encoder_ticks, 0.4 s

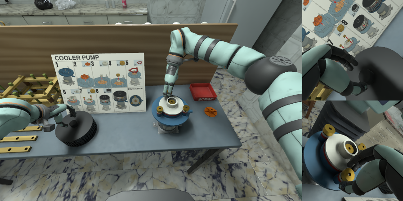R joints 94 37 -77 57 -95 125 28, 520 -99 178, 0 -1 -100, -88 48 -1, 31, tips 13 18 104, 20 61 105, 5 61 105. L joints 13 72 -8 126 76 -78 56, 440 331 103, 0 0 -100, -99 17 0, 36, tips 13 -15 104, 20 -63 105, 5 -63 105. Torso joints 230. Base. Head -2 41. Camera 150 -2 551, 65 -3 -76, -4 -100 1
3122,2464,1167,2702,963,3470,2361,31,13,18,104,20,61,105,5,61,105,2191,2872,1961,3485,2912,1160,2683,36,13,-15,104,20,-63,105,5,-63,105,230,0,0,2048,2021,2515

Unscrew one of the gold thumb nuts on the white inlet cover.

2949,2604,1395,2971,984,3102,3089,19,13,24,104,20,54,105,5,54,105,2192,2872,1961,3483,2912,1160,2682,36,13,-15,104,20,-64,105,5,-63,105,230,0,0,2048,2022,2515
